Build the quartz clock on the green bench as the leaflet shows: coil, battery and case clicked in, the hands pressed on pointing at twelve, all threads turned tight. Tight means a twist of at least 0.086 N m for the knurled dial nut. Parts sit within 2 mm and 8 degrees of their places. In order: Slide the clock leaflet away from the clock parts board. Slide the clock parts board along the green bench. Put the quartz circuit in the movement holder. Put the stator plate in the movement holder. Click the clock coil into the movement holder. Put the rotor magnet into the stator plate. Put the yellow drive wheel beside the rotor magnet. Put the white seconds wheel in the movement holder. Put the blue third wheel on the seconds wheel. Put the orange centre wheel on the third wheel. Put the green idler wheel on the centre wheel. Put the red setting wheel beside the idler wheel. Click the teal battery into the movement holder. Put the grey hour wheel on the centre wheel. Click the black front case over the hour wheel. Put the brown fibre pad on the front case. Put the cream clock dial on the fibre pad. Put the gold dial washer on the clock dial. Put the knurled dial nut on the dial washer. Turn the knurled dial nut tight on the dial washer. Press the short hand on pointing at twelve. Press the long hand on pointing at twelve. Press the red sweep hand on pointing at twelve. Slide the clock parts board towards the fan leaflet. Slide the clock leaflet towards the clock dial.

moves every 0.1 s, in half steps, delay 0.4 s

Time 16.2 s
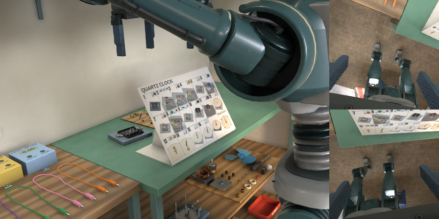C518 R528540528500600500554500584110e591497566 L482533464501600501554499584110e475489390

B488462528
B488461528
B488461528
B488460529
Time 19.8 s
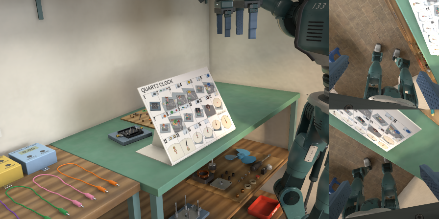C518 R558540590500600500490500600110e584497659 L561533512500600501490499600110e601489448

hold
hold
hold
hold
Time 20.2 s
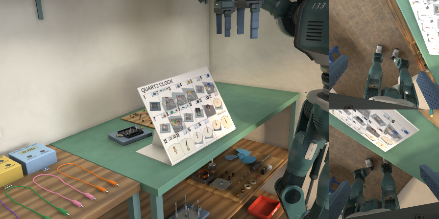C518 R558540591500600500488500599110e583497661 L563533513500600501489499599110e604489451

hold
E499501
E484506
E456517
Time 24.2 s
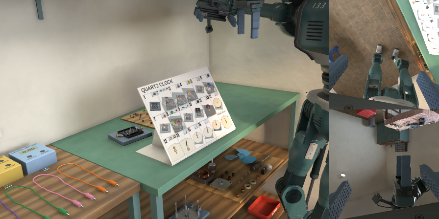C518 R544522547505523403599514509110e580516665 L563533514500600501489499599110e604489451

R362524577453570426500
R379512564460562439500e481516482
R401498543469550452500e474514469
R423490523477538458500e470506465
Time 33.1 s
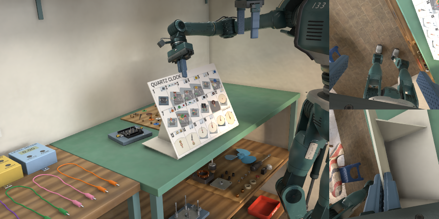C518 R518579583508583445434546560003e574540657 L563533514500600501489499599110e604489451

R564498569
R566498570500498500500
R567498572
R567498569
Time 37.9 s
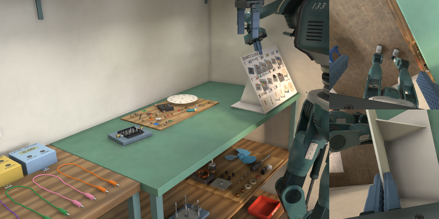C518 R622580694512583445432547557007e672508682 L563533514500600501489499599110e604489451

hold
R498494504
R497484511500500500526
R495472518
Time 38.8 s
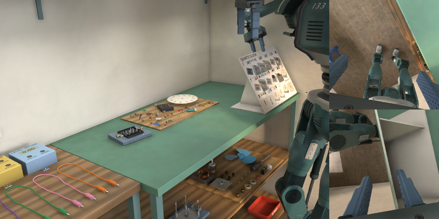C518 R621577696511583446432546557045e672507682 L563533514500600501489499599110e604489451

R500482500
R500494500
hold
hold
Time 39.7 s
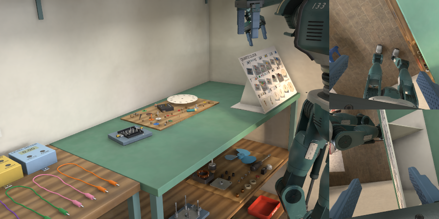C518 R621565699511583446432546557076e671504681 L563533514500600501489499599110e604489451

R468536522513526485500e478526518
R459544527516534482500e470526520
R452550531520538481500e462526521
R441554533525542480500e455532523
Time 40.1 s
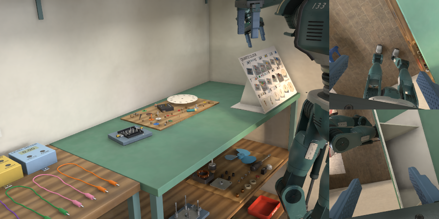C518 R619567701511585448438547563076e670505682 L563533514500600501489499599110e604489451

R434554535526548478500e450536522
R428554534527550483500e450536520
R424552533529552487500e447532517
R418546530530552488500e440528515
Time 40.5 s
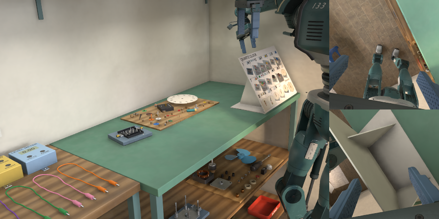C518 R609577707511589457464544582076e663511686 L563533514500600501489499599110e604489451

R416540527530552491500e442526511
R416534527528550495500e446526507
R420528523526546498500e446524504
R424520519524542502500e452518504
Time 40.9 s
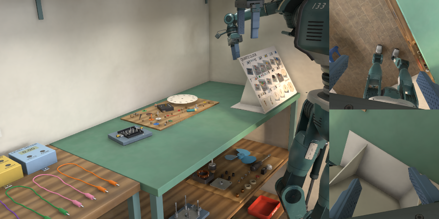C518 R593589714509595471503528596076e652519691 L563533514500600501489499599110e604489451

R433514513521536505500
R443508509515530505500
R456506508513522505500
R470504506508514503500
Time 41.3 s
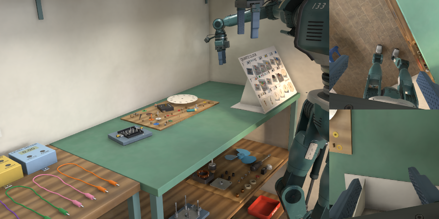C518 R575596719505599488539509592076e639524692 L563533514500600501489499599110e604489451

R484502501504508502500
hold
hold
hold
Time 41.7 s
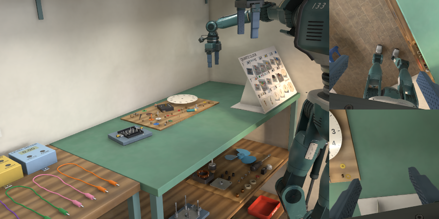C518 R563598721501600499557500582076e631526692 L563533514500600501489499599110e604489451

hold
B502502500
B505506499
B508510499
B511513498
B515516498
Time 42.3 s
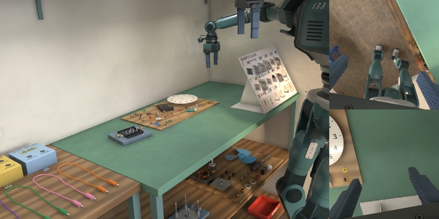C518 R562598721500600500559500581076e629527692 L563533514500600501489499599110e604489451

R499500501 B517519498
B520522498
B522525497
B524528496
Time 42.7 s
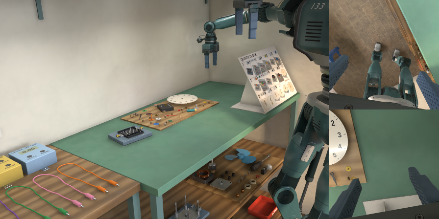C518 R560598717500600500559500581076e627527688 L560533510500600501489499599110e601489447

B526530496
B529532496
B531534496
B531535496
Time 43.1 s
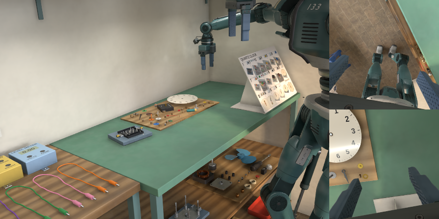C518 R555598709500600500559500581076e621527678 L553533502500600501490499599110e593489437

B532536495
B533538495
B534539495
B534538495
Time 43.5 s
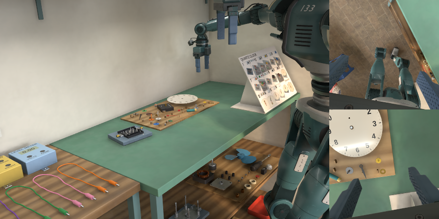C518 R545598694500600500560500580076e611527663 L541533486500600501491499600110e580489423

B534538495
B534538496
B534538496
B533537495
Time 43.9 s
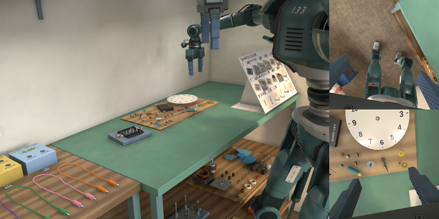C518 R536598680500600500561500579076e600527646 L529533472500600501492499600110e566489406

B531535495
B529533496
B527531496
B526529496
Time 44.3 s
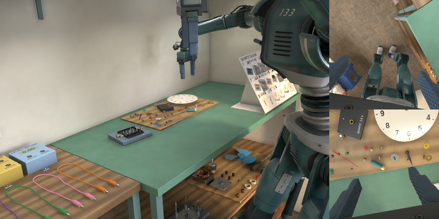C518 R524598663500600500562500578076e588527628 L515533456500600501494499600110e551489389

B524527497
B522525497
B519522497
B516518498
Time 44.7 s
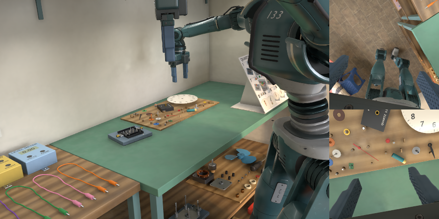C518 R514598648500600500564500577076e578527613 L501533441500600501495499600110e537489374

B513515499
B511512499
B508509499
B504505499
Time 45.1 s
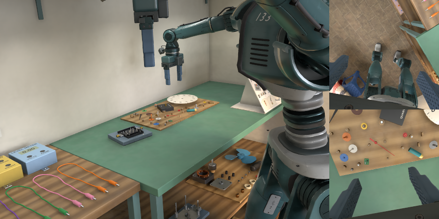C518 R506598637500600500564500577076e570527602 L491533430500600501496499600110e527489364

hold
hold
hold
hold
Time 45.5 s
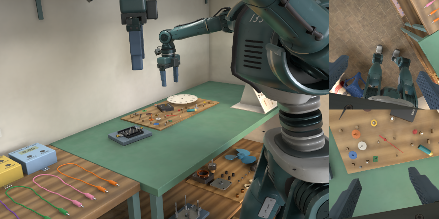C518 R501598631500600500565500576076e566527596 L485533423500600501497499600110e522489358

hold
hold
hold
R500508500e500506500 L500506500e500506500
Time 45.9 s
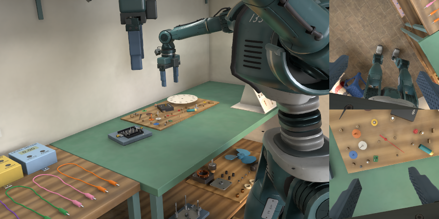C518 R501598631500600500565500576076e566527596 L486533423500600501497499600110e522489358

R500522500e500522500 L500522500e500522500
R500536500e500536500 L500538500e500538500
R500542500e500544500 L500542500e500544500
R500538500e500542500 L500538500e500540500
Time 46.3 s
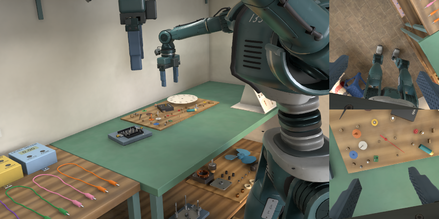C518 R501598630500600500565500576076e566527596 L485533423500600501497499600110e522489358

R500526500e500530500 L500526500e500528500
hold
R500502500 L500502500
hold
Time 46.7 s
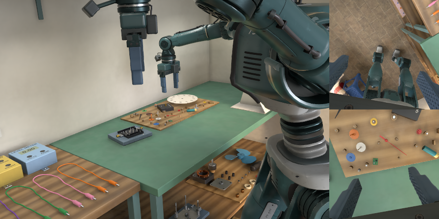C518 R501606630501600500565500576076e566533596 L485542423500600501497499600110e522496358

hold
hold
R495526512
R491550524
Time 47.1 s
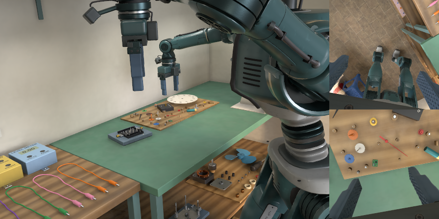C518 R501608630500600500565500576076e566537596 L485544423500600501497499600110e522500358

R489558530500502500500
R489558530
R489556530500502503500
R491556527
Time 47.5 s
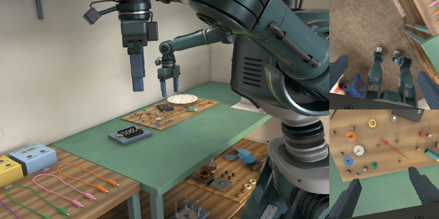C518 R501612632500600500565500576076e564538596 L486544423500600501497499600110e522500358

R494554516
R497552506
R500544503
R499538501
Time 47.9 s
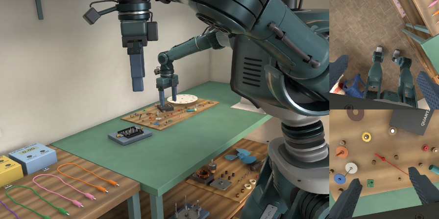C518 R498625639499600499566501575076e553542594 L485544423500600501497499600110e522500358

R499530499
R500522500
R501514501
R500508500
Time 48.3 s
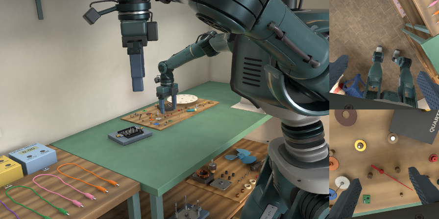C518 R498635640499600499566501575076e546548592 L485544423500600501497499600110e522500358

hold
hold
R500500500500500500460
R500500500500500500460
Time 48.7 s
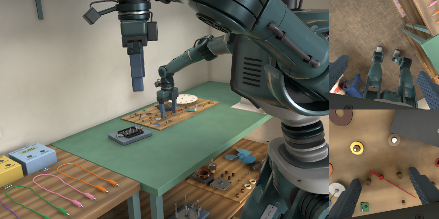C518 R498640640499600499566501575076e543552590 L485544423500600501497499600110e522500358

R500500500500500500460
R500500500500500500460
R500500500500500500490
R500500500500500500490
R500500500500500500490
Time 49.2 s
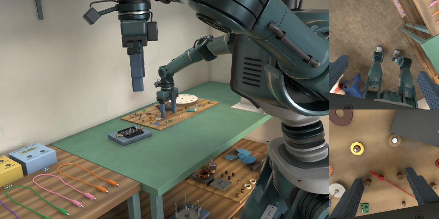C518 R497640640499600499566501575064e543552590 L485544423500600501497499600110e522500358

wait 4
R504500498
R510500495500498500500
R515500492500496500500
R519500491500494500500
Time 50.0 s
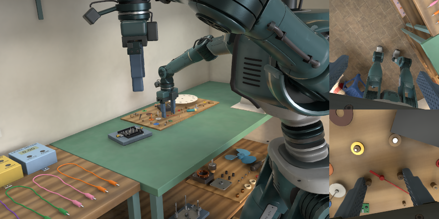C518 R497640640499600499566501575059e543552590 L485544423500600501497499600110e522500358

R524500489499492499500
R528500485500490497500
R530500482500490497500
R535500483500488500500
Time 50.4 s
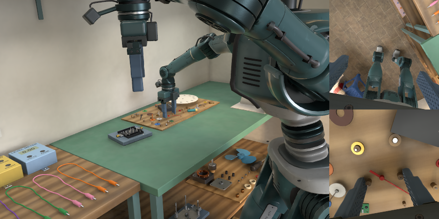C518 R499640639499600500565501576059e546550591 L485544423500600501497499600110e522500358

R540500483500486500500
R544502481500486497500
R549502479500484497500
R554502479500482497500
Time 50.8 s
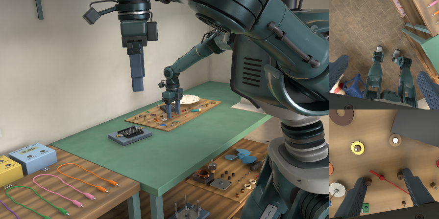C518 R503640636499600500561501579059e552546594 L485544423500600501497499600110e522500358

R557502479500482497500
R559502480500482497500
R559502483500482497500
R559502483500482497500
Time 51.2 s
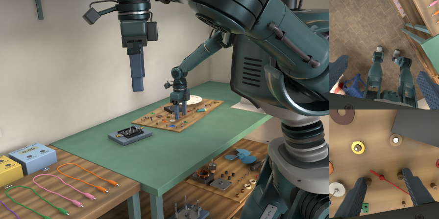C518 R513640632498600500551501586059e561541595 L485544423500600501497499600110e522500358

R555502485500484497500
R550502489500484497500e534484496
R545502492500486497500
R541502494500488497500
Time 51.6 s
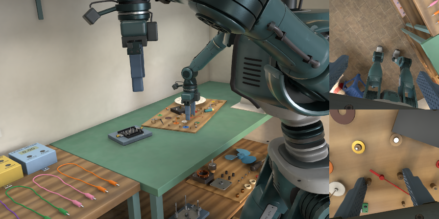C518 R525640628498600500540501592059e570535596 L485544423500600501497499600110e522500358

R538502494500488497500
R534502496500490497500
R528502496500492497500
R527502497500492497500
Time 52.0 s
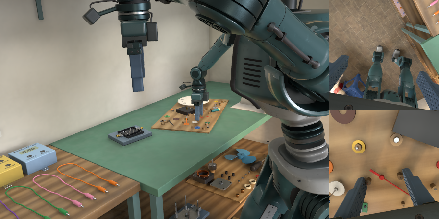C518 R534640626498600500531501595059e577531595 L485544423500600501497499600110e522500358

R521502498499494499500
R518502498499496499500
hold
hold
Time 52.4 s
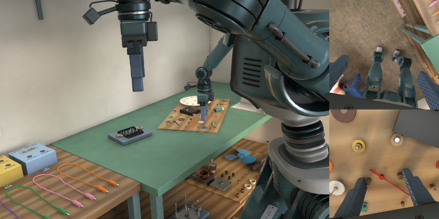C518 R540640625499600500525500597059e580529594 L485544423500600501497499600110e522500358

hold
R504502496
R504502493
R501502487500498497500
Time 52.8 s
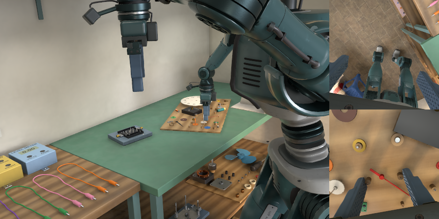C518 R542640625498600500522501598059e582528594 L485544423500600501497499600110e522500358

R499502480
R497502473500496500500
R496502472500494500500
R494502468500492500500
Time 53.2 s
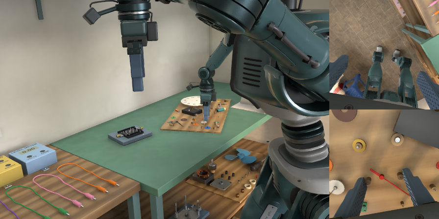C518 R543640624498600500522501598059e582528594 L485544423500600501497499600110e522500358

R494502462497492500500
R493500461497492500500
R491500457
R489502455
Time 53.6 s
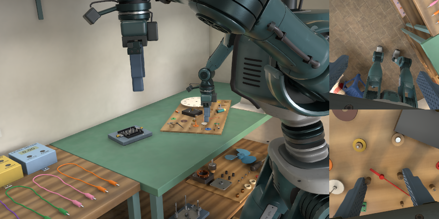C518 R542640620499600501520500598059e582526594 L485544423500600501497499600110e522500358

R488500454499496501500
R488500451
R488500451
R488500454497498500500
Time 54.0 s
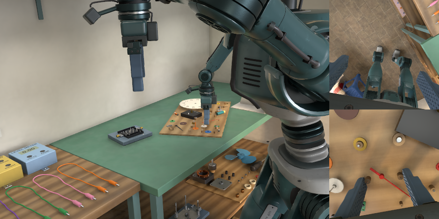C518 R541640612499600501517499599059e583524593 L485544423500600501497499600110e522500358

R489502455
R490502458
R490502458
R491502462
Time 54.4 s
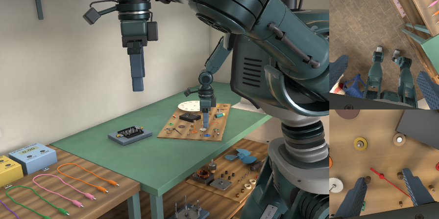C518 R539640603499600501516499599059e582523593 L485544423500600501497499600110e522500358

R493500466
R493500469
R493500475
R495500479497498500500
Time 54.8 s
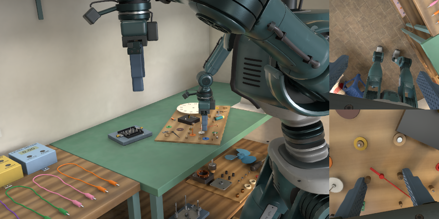C518 R537640594499600501516499599058e581523593 L485544423500600501497499600110e522500358

R496502480
R496502483
R497502486
hold
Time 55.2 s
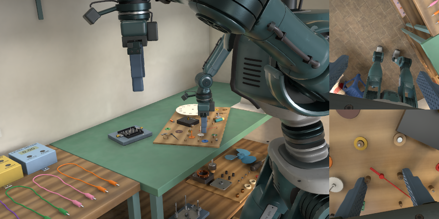C518 R536640589499600501516499599058e580524594 L485544423500600501497499600110e522500358

hold
hold
R500500500500500500500
hold
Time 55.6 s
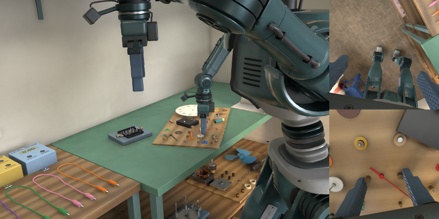C518 R536640586499600501515500599058e580524594 L485544423500600501497499600110e522500358

hold
hold
R500500500500500500512
hold
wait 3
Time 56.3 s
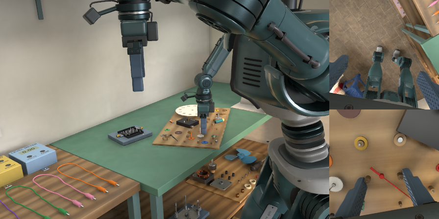C518 R535640586499600501515499599058e580524594 L485544423500600501497499600110e522500358

hold
R499484499499500501460
R500470497497494500460
R501470499500466500460
R500476497500438500466
R500478497500426500500
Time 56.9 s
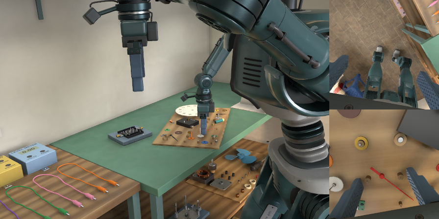C518 R535640586499600500515500599070e580524594 L485544423500600501497499600110e522500358

R501480496500422500500
R503480494500422500500e511486494
R505482491500424500500e511488494
R506484487500424500500e508486494
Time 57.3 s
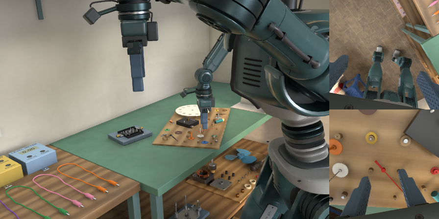C518 R535634585499600500491500600041e582520592 L485544423500600501497499600110e522500358

R508486485501422499500e504486496
R508490483501422499500e503488497
R508492483500424500500
R509496481500424500500
